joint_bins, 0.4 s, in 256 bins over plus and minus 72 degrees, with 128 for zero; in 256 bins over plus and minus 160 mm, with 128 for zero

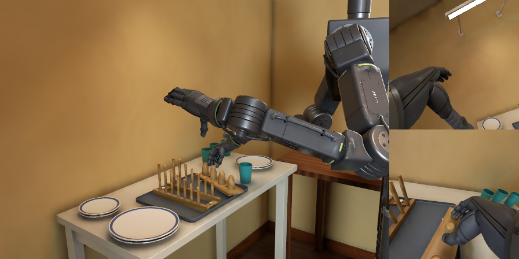R joints 16 12 -31 80 -11 -52 85, 574 -115 896, 28 38 -88, 79 -61 -1, 44, tips 13 11 105, 18 68 106, 3 67 105, -10 68 102, -23 69 92. L joints -24 38 49 109 116 -49 -43, 420 452 1219, 67 -46 -58, -65 1 -76, 81, tips 13 20 98, 18 -99 98, 4 -100 100, -11 -100 96, -24 -97 79. Torso joints 910. Base. Camera 49 1237 1386, 40 -89 -23, -91 -40 -3

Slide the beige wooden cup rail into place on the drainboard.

128 128 128 129 128 128 128 139 128 128 128 128 128 128 128 128 128 128 128 128 128 128 128 128 128 128 128 128 128 128 255 128 128 128 128 128 128 128 128 128 128 128 128 128 128 128 128 128 128 128
